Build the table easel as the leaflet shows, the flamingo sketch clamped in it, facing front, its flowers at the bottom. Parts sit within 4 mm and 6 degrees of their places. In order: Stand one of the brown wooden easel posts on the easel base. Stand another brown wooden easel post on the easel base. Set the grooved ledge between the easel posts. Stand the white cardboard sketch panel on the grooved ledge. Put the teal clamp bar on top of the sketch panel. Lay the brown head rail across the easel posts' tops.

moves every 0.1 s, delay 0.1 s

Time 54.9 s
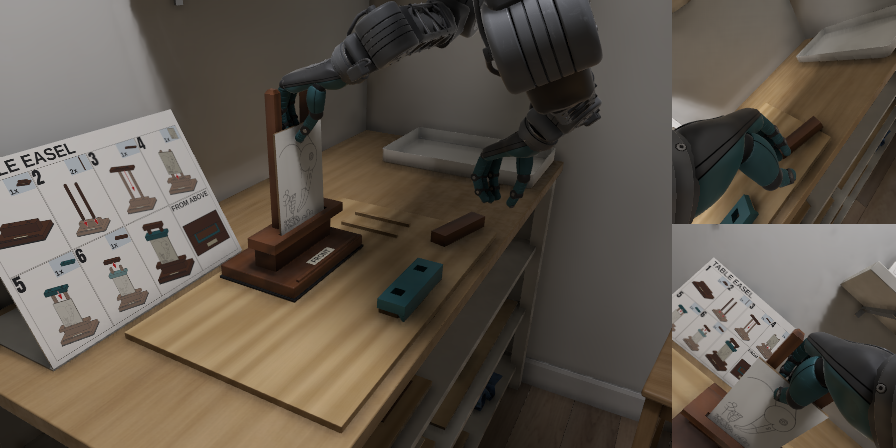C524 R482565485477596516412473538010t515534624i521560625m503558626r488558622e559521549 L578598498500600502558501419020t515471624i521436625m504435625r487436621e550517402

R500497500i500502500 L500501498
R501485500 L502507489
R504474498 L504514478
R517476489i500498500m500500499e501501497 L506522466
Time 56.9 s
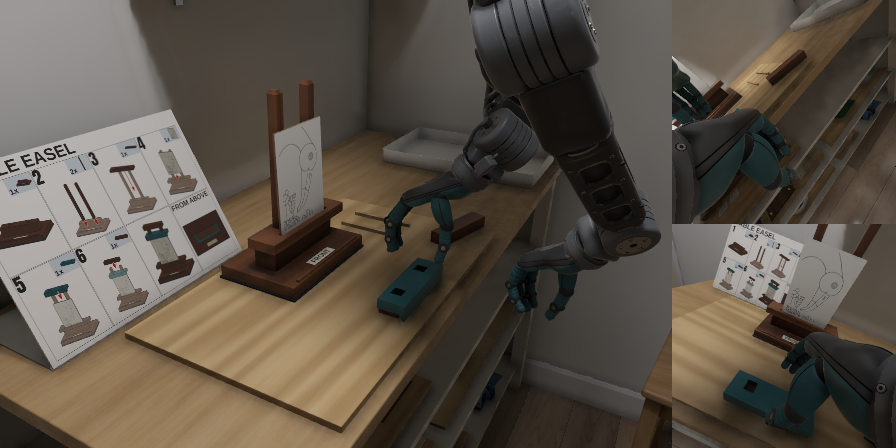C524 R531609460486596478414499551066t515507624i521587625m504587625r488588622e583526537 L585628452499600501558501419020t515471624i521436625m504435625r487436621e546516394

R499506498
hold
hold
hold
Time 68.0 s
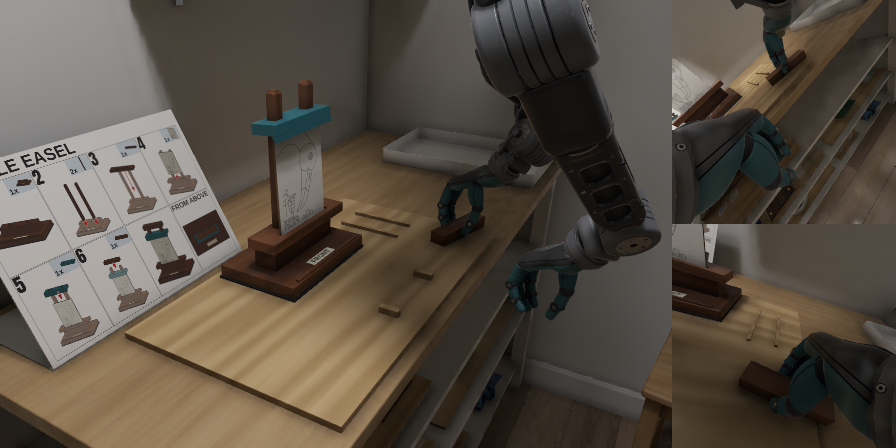C524 R560623518480596482431499572031t515522625i521568626m504568626r487568623e605513569 L585628453499600501558501419020t515471624i521436625m504435625r487436621e546516394

Rt503532489i500485495m500494497r500496498
R500500500t504542482i499478492m500489496r501493498
Rt503539483r501494498
Rt503540482i499475491m501487495r501494498
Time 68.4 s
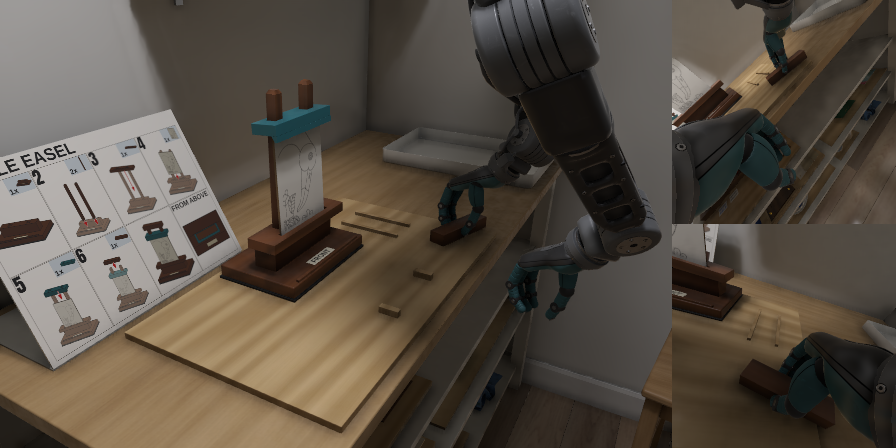C524 R560624518481596482431500572028t517526624i520568625m504568625r487567622e605513569 L585628453499600501558501419020t515471624i521436625m504435625r487436621e546516394

hold
R500497500
R499484500
R498469499
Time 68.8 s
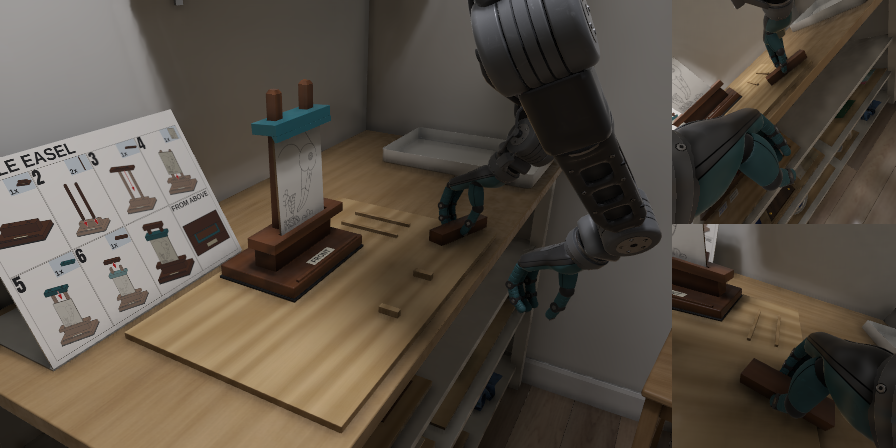C524 R560622518481596482431500572028t517526624i520568625m504568625r487566621e606512571 L585628452499600501558501419020t515471624i521436625m504435625r487436621e546516394

R490457497500499500500
R479452492500497500500e500487519
R469453488500496500500e493491515
R465455486500496500500e491495510
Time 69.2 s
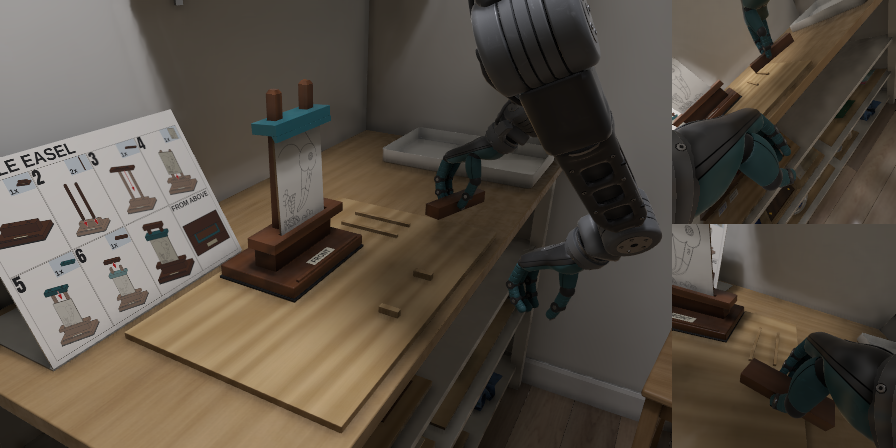C524 R554603516481596481429500570027t517526624i520568625m504568625r487566621e606506578 L585628453499600501558501419020t515471624i521436625m504435625r487436621e546515395

R464456486500495500500t501540482e490499507
R463456486500495501500e489501505
R463455486500495501500e486503503
R464455485500496500500e483504501
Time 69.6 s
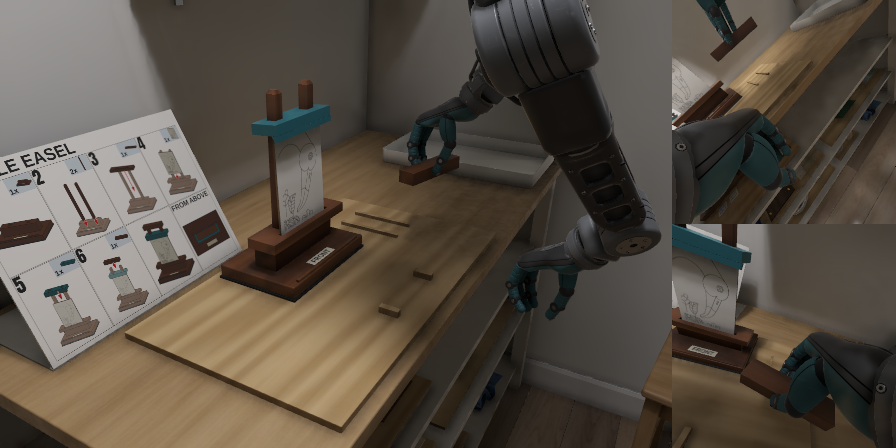C524 R538584510482596480424499565027t517526624i520568625m504568625r487566621e601507581 L585628453499600501558501419020t515471624i521436625m504435625r487436621e546516395

R463456486500496500500e480507498
R463456485500495500500e478508496
R463455486500495500500e475510494
R464455486500495500500e471510492
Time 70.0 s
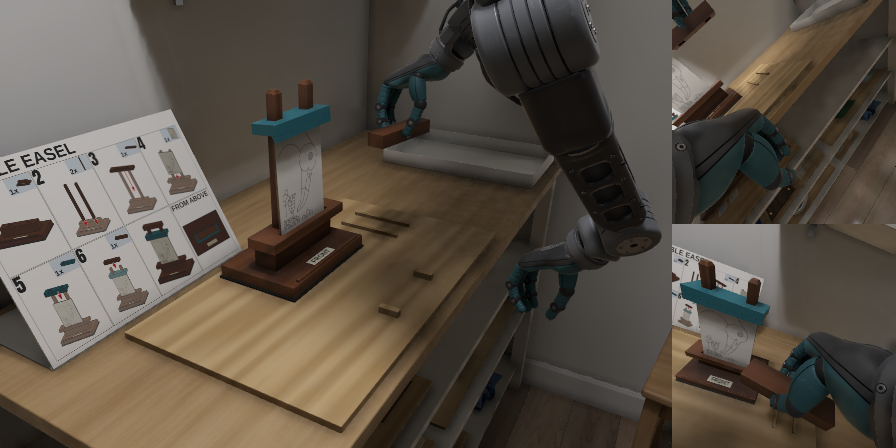C524 R522564504484596479420500560027t517526624i520568625m504568625r487566621e592510579 L585628453499600501558501419020t515471624i521436625m504435625r487436621e546516395

R463456486500496501500t500540482e467510489
R463456485500496501500e464510486
R463461485500496500500e462509484
R463469486500496500500e462507483
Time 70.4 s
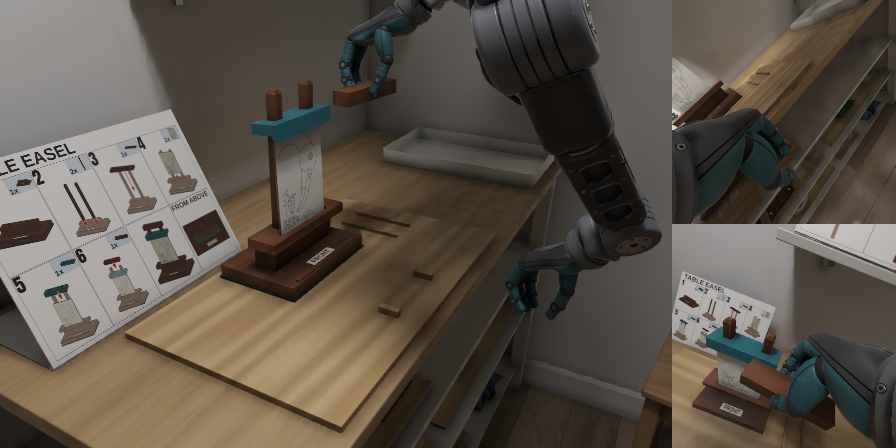C524 R506545497485596478416499554028t516526624i520568625m504568625r487567621e576514573 L585628452499600501558501419020t515471624i521436625m504435625r487436621e546515395

R464479487e466505482
R465488488500499500500e470504482
R465496488e472502483
R465501488
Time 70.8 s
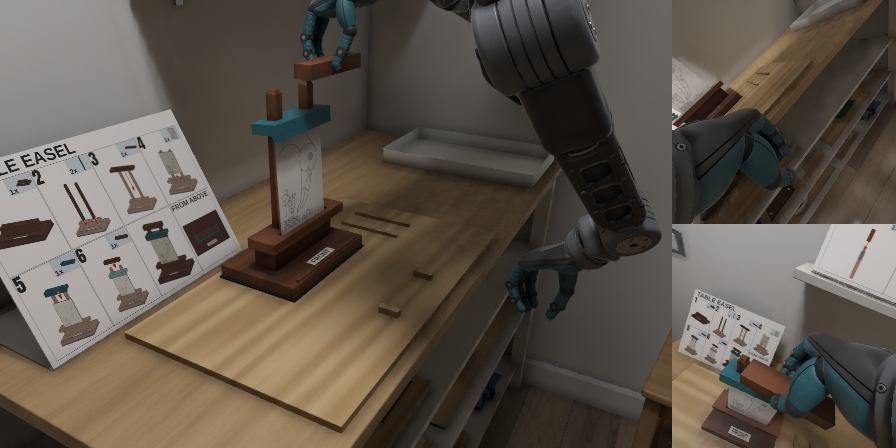C524 R491537492486596478414499552028t516526624i520568625m504568625r487567621e562516565 L585628453499600501558501419020t515471624i521436625m504435625r487436621e546516395

R470502490
R478502492
R487501496
R494500498
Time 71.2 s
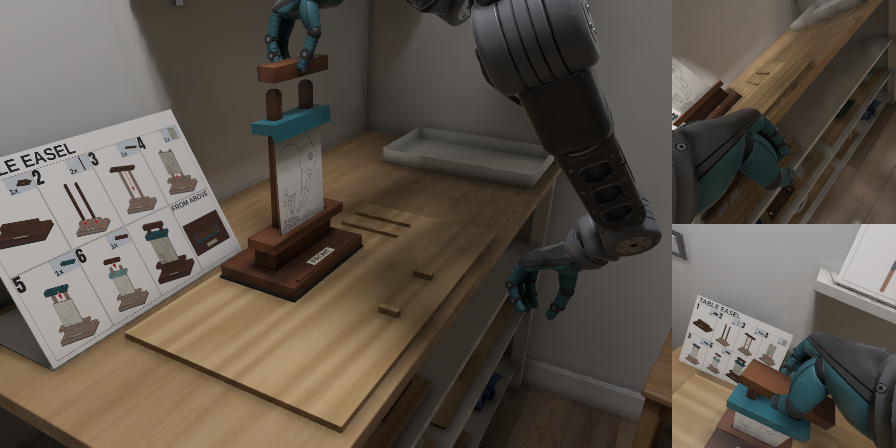C524 R479538488486596478414499552028t516526624i520568625m504568625r487567621e555516560 L585628453499600501558501419020t515471624i521436625m504435625r487436621e546516395

hold
hold
Rt500540482m501487496
hold
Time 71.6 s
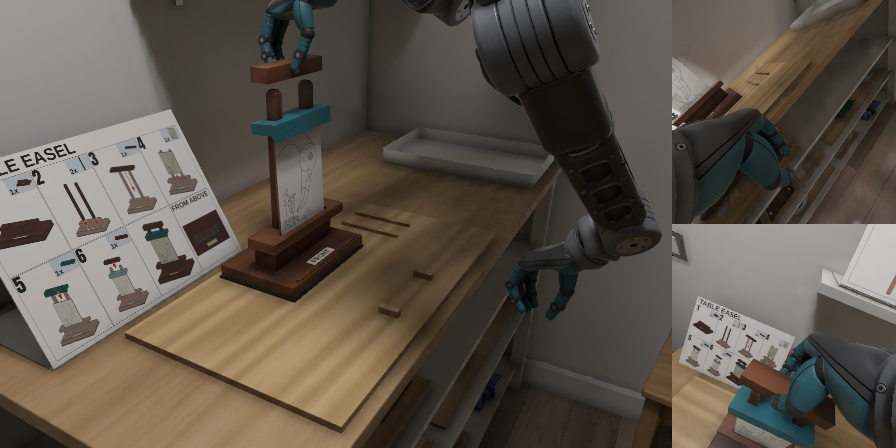C524 R478538488486596478414499552028t516526624i520568625m504568625r487567622e555516560 L585628453500600501558501419020t515471624i521436625m504435625r487436621e546516395

hold
R501502501499498501500
R502504501499495501500
R502504501500495501500
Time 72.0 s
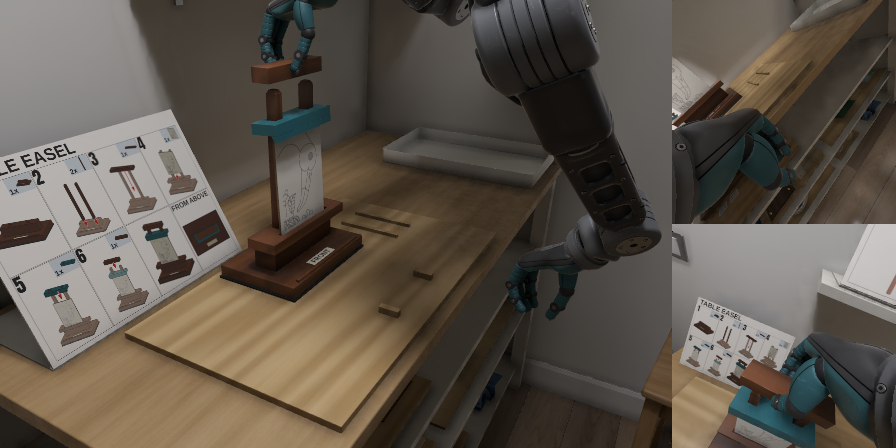C524 R478539488485596477413499550028t515526624i520568625m504568625r487567622e557516562 L585628452499600501558501419020t515471624i521436625m504435625r487436621e546516395

R501503500500496501500
R501505500500497501500
R501507501
R500508500
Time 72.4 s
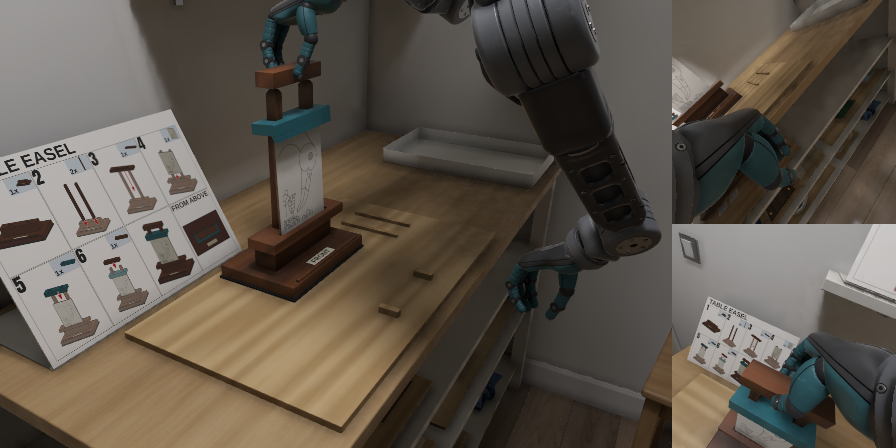C524 R479541488485596476411498545028t515526624i520568625m504568625r487567622e558516564 L585628453500600501558501419020t515471624i521436625m504435625r487436621e546516395

R500507500
R500504500
hold
R500501500
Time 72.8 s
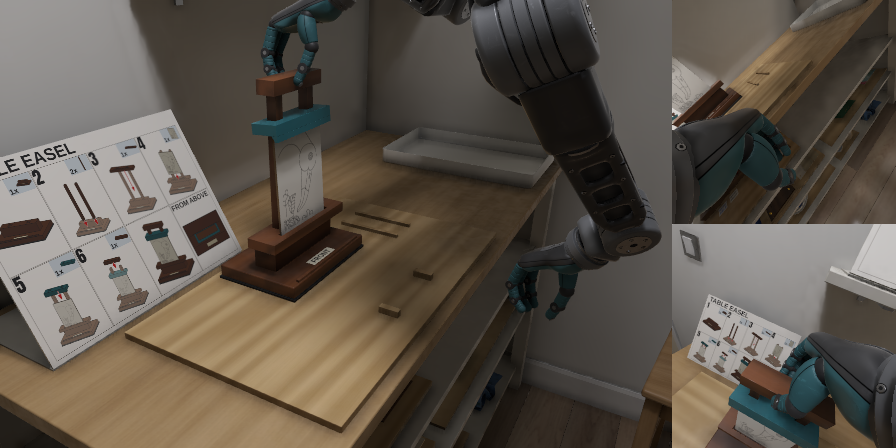C524 R479543488485596476411498545028t515526624i520568625m504568625r487567622e559516564 L585628453499600501558501419020t515471624i521436625m504435625r487436621e546516395

hold
hold
R500502499
R501504499e498499501
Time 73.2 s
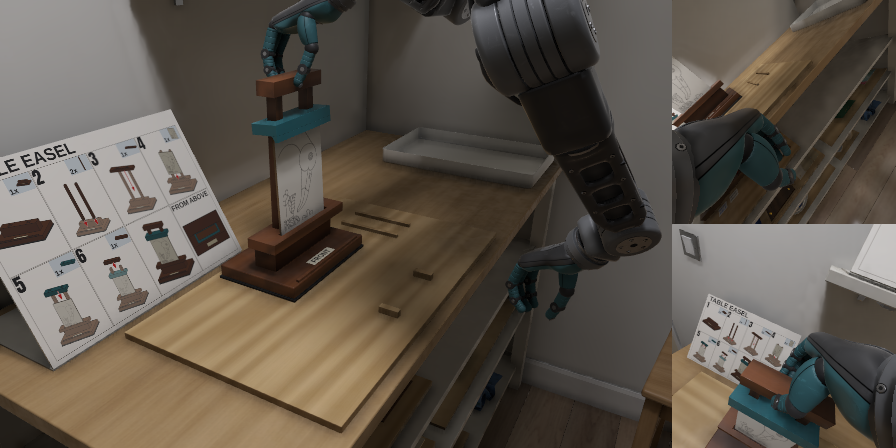C524 R479543488485596476411498545028t515526624i520568625m504568625r487567622e559516563 L585628453499600501558501419020t515471624i521436625m504435625r487436621e546516395

R501505499
R500504499
R500503499
Rt499531488i501481494m500490496r500496499
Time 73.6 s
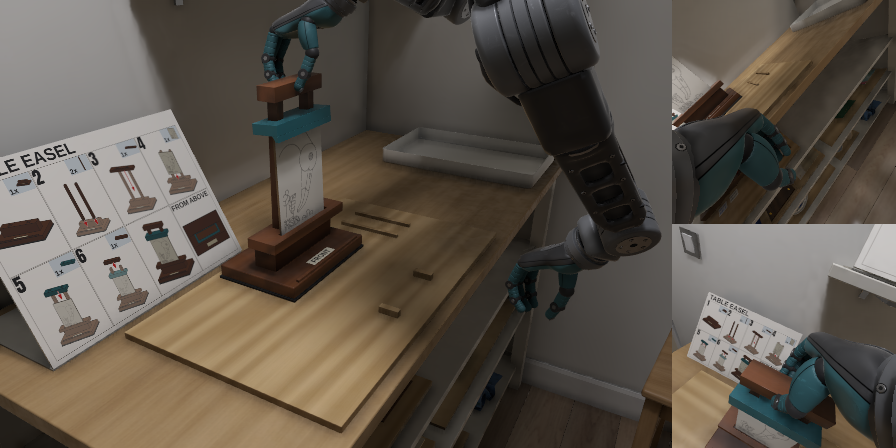C524 R479545487485596476411497545028t515526624i520568625m504568625r487567622e559516564 L585628453499600501558501419020t515471624i521436625m504435625r487436621e546516394

R501501500t499511498i501494499m500496499r500499500
Rt500499500i499501500m500501500r500501500
Rt500497500i499503500m500503500r500503500
Rt500496499i499505500m500505500r500505500
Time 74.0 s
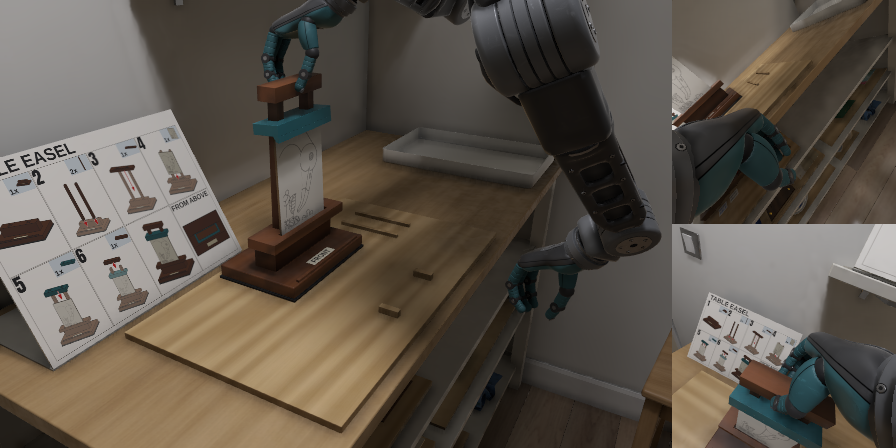C524 R479545487485596476411497545031t515523624i520570625m504569625r487568622e559516564 L585628453499600501558501419020t515471624i521436625m504435625r487436621e546516394

Rt500490500i500511500m500510500r500510500
Rt500493500i501508500m500507500r500507500
Rt500497500i501502500m500503500
R500494500
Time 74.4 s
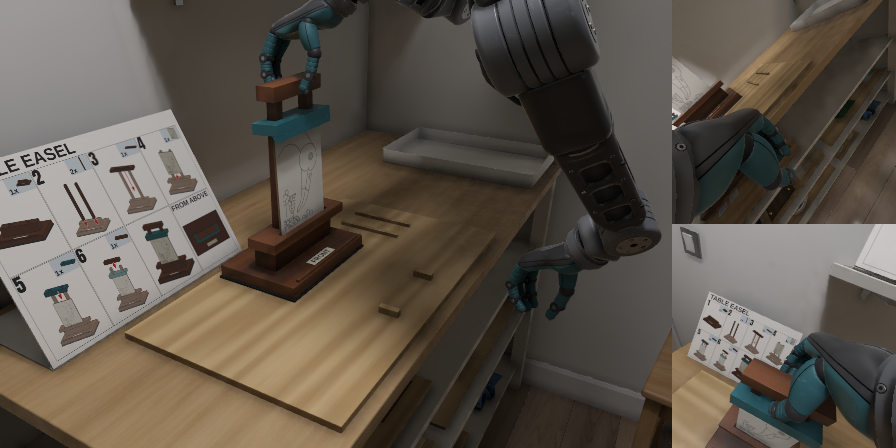C524 R479545487485596476411498545049t515515624i520579625m504578625r487577622e559516564 L585628453499600501558501419020t515471624i521436625m504435625r487436621e546516394

R501481499
R507473495
R520478487e497502492
R534490479t500501501e504505489
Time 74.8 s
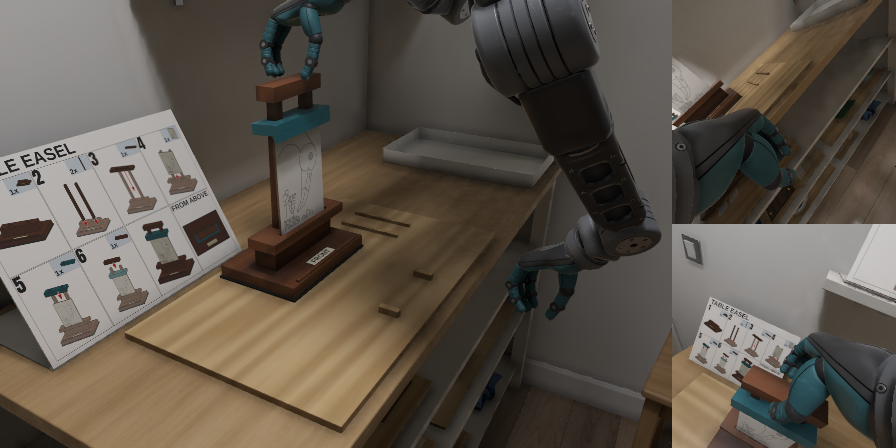C524 R482537486485596476411497545047t515516624i521577625m504578625r487578622e557516562 L585628453499600501558501419020t515471624i521436625m504435625r487436621e546516394

R542504475e512508487
R545517474e518510486
R542528475e520509488
R538536477e521507490
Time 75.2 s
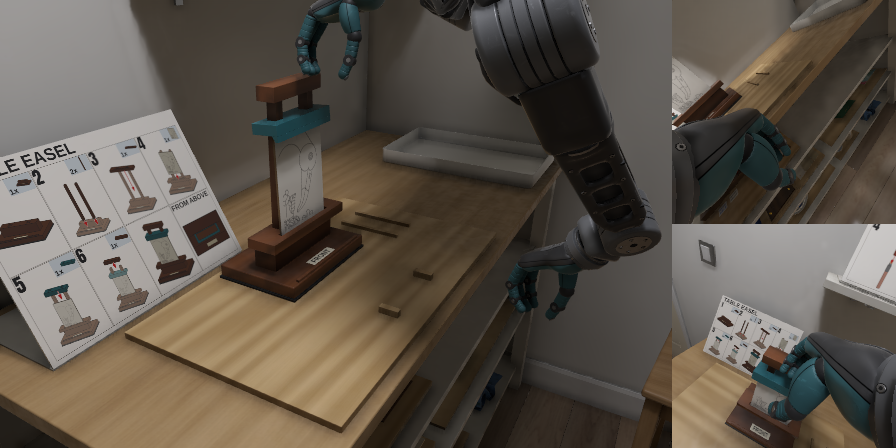C524 R500541475485596476411497545046t515517625i521577625m504578625r487578622e564520557 L585628453500600501558501419020t515471624i521436625m504435625r487436621e546516394

R535538479e520506491
R533537481e518506491
R528532484e515505491
R523526487e512503492
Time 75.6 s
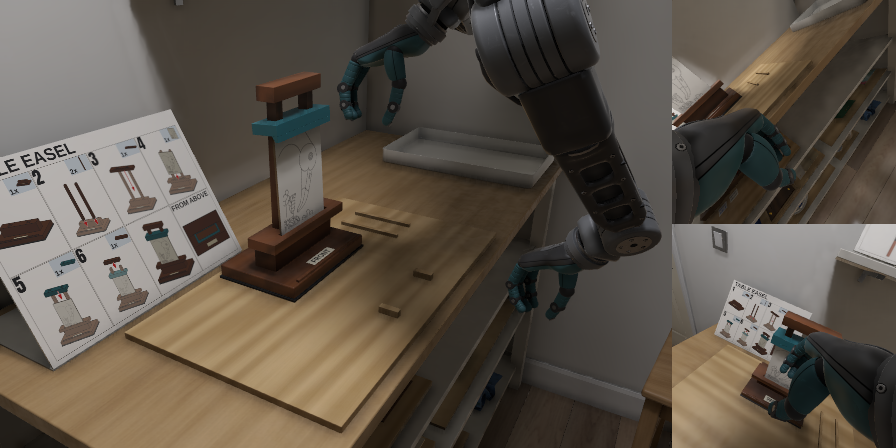C524 R515557466485596476411497545046t515517625i521577625m504577625r487578622e572523553 L585628453500600501558501419020t515471624i521436625m504435625r487436621e546516394

R518520490
R512514494
R506506497
hold
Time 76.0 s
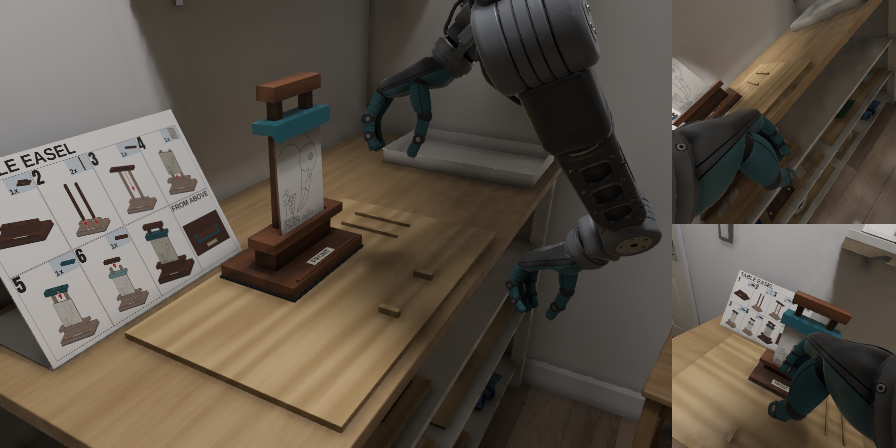C524 R521565462485596476411498545046t515517625i521577625m504577625r487578622e576523551 L585628452500600501558501419020t515471624i521436625m504435625r487436621e546516395

R499500500
hold
hold
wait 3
R500500500501500500500
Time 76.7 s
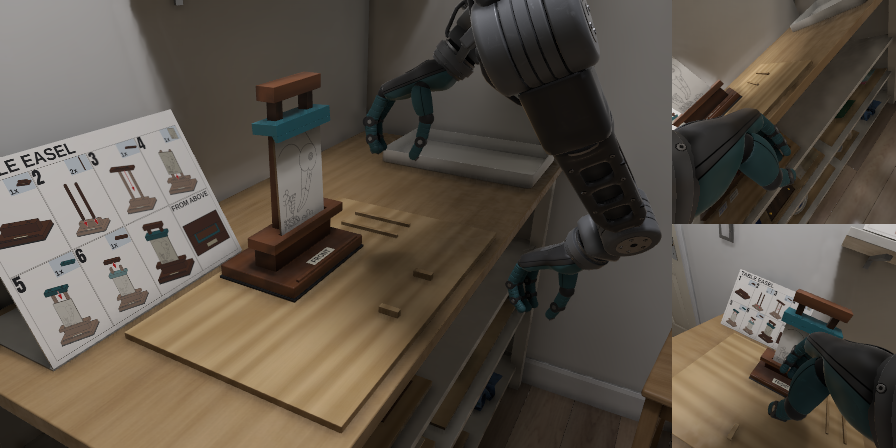C524 R521565462485596476411498545046t515517625i521577625m504577625r487578622e575523551 L585628453499600501558501419020t515471624i521436625m504435625r487436621e546516395

hold
hold
hold
hold
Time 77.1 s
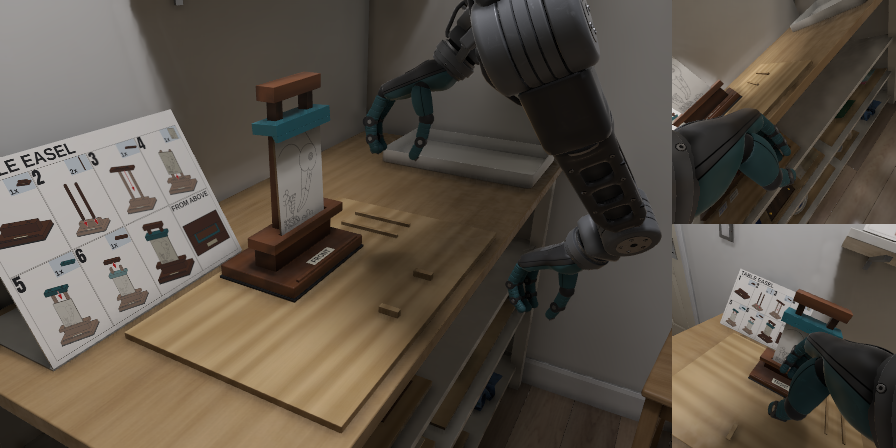C524 R521565462485596477411497545046t515517625i521577625m504577625r487578622e575523551 L585628453499600501558501419020t515471624i521436625m504435625r487436621e546516395

hold
hold
hold
hold
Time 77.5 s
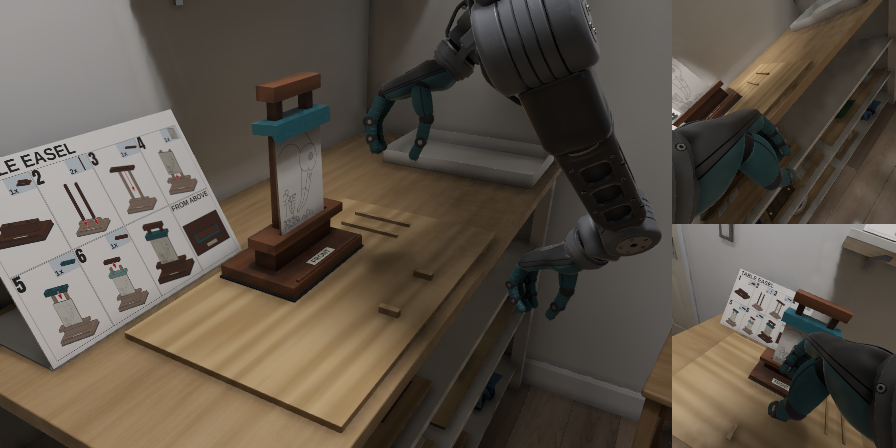C524 R521565462485596477411497545046t515517625i521577625m504577625r487578622e575523551 L585628453499600501558501419020t515471624i521436625m504435625r487436621e546516395

done
